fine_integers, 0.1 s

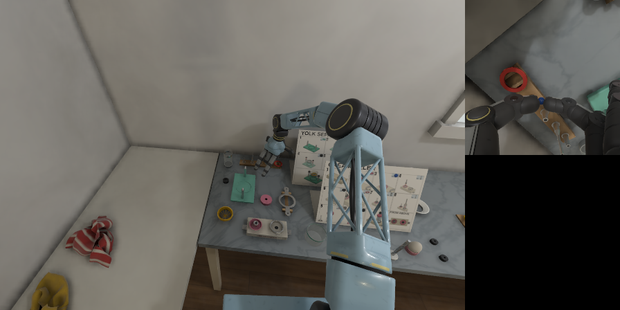R 890 10 879, 0 8 -100, -74 67 6, 4, tips 0 -16 158, 30 111 168, 0 11 160, -30 100 173. Base. Camera 23 206 1736, 73 2 -68, 3 -100 0
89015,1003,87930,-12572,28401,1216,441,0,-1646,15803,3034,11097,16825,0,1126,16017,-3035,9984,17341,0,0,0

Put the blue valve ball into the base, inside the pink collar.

84154,299,88520,-12290,28525,1209,39,0,-1301,15613,3034,11123,16837,0,615,15694,-3034,9997,17331,4,0,-4
